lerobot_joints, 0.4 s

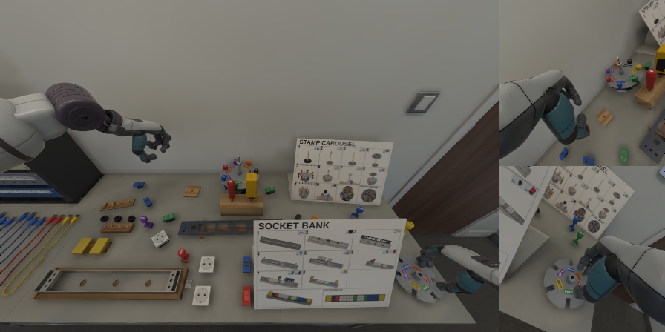R joints 110 119 -120 126 -119 28 -163, 355 -581 857, 0 1 -100, 100 2 0, 38, tips 21 29 153, 34 87 155, 9 88 154. L joints 109 75 -85 117 75 -57 25, 667 327 1083, 1 -1 -100, -93 37 -1, 11, tips 24 -36 133, 26 -80 135, 9 -54 93. Torso joints 487. Base. Head 0 42. Camera 194 0 1458, 74 0 -67, 0 -100 0
{"right_j1.pos": 109.6, "right_j2.pos": 119.3, "right_j3.pos": -119.6, "right_j4.pos": 125.6, "right_j5.pos": -119.5, "right_j6.pos": 27.9, "right_j7.pos": -162.6, "right_grip.pos": 32, "right_thumb_x.pos": 21.1, "right_thumb_y.pos": 29.1, "right_thumb_z.pos": 153.3, "right_index_x.pos": 33.9, "right_index_y.pos": 86.9, "right_index_z.pos": 154.6, "right_middle_x.pos": 8.7, "right_middle_y.pos": 87.6, "right_middle_z.pos": 154.3, "left_j1.pos": 109.0, "left_j2.pos": 74.9, "left_j3.pos": -85.0, "left_j4.pos": 117.5, "left_j5.pos": 75.4, "left_j6.pos": -57.0, "left_j7.pos": 25.2, "left_grip.pos": 9, "left_thumb_x.pos": 23.8, "left_thumb_y.pos": -35.9, "left_thumb_z.pos": 133.4, "left_index_x.pos": 26.1, "left_index_y.pos": -80.3, "left_index_z.pos": 134.8, "left_middle_x.pos": 8.7, "left_middle_y.pos": -54.3, "left_middle_z.pos": 93.0, "t1.pos": 486.6, "forward.pos": 0.0, "left.pos": 0.0, "turn_left.pos": 0.0, "pan.pos": 0.0, "tilt.pos": 42.1}

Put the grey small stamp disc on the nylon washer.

{"right_j1.pos": 109.7, "right_j2.pos": 119.3, "right_j3.pos": -119.6, "right_j4.pos": 125.7, "right_j5.pos": -119.8, "right_j6.pos": 28.2, "right_j7.pos": -162.4, "right_grip.pos": 32, "right_thumb_x.pos": 21.3, "right_thumb_y.pos": 29.7, "right_thumb_z.pos": 153.3, "right_index_x.pos": 33.8, "right_index_y.pos": 86.4, "right_index_z.pos": 154.5, "right_middle_x.pos": 8.7, "right_middle_y.pos": 87.7, "right_middle_z.pos": 154.2, "left_j1.pos": 109.0, "left_j2.pos": 75.6, "left_j3.pos": -84.9, "left_j4.pos": 117.9, "left_j5.pos": 75.2, "left_j6.pos": -57.7, "left_j7.pos": 25.6, "left_grip.pos": 9, "left_thumb_x.pos": 23.9, "left_thumb_y.pos": -36.6, "left_thumb_z.pos": 133.4, "left_index_x.pos": 25.8, "left_index_y.pos": -80.1, "left_index_z.pos": 134.7, "left_middle_x.pos": 8.8, "left_middle_y.pos": -54.4, "left_middle_z.pos": 92.4, "t1.pos": 486.7, "forward.pos": 0.0, "left.pos": 0.1, "turn_left.pos": 0.0, "pan.pos": -0.1, "tilt.pos": 42.0}
